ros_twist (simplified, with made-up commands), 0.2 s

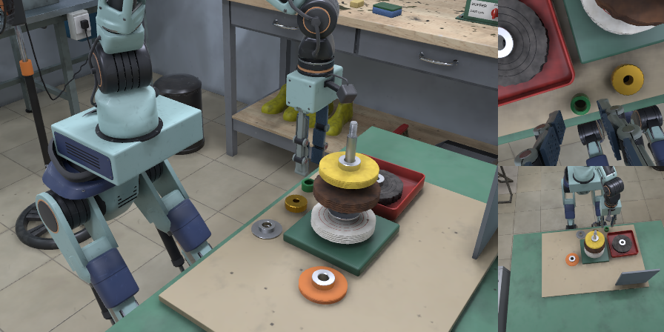R 449 94 84, 0 1 -100, -1 -100 -1, 43. Base. Camera 922 -691 630, -53 67 -53, 78 62 0

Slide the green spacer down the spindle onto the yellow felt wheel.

twist: {linear: {x: 0.000, y: 0.000, z: -0.018}, angular: {x: 0.00, y: 0.00, z: 0.00}}
gripper: {position: 0.043}
cmd_vel: {linear: {x: 0.000, y: 0.000}, angular: {z: 0.00}}
